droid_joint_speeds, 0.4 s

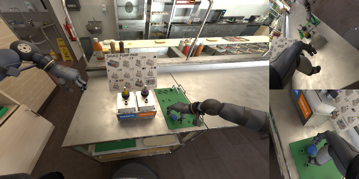R joints 81 75 -104 123 74 -36 2, 431 -232 33, 0 0 -100, 65 76 0, 50, tips 15 14 124, 24 79 126, 6 79 125, -10 41 66, -21 39 60. L joints 98 76 -85 102 126 -82 -57, 441 322 232, -1 0 -100, -10 100 0, 44, tips 15 -17 124, 23 -76 126, 6 -77 125, -10 -40 66, -21 -39 59. Torso joints 647. Base. Camera 131 5 562, 71 4 -71, 6 -100 0

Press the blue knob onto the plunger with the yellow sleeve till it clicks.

[0.00, 0.00, 0.00, 0.00, 0.00, 0.00, 0.00, 0.80, 0.000, 0.040, 0.000, 0.000, -0.029, 0.000, 0.000, -0.028, 0.000, 0.000, 0.000, 0.000, 0.000, 0.000, 0.000, 0.00, 0.00, 0.00, 0.00, 0.00, 0.00, 0.00, 0.54, 0.000, 0.000, 0.000, 0.000, 0.000, 0.000, 0.000, 0.000, 0.000, 0.000, 0.000, 0.000, 0.000, 0.000, 0.000, 0.000, 0.000, 0.000, 0.000]
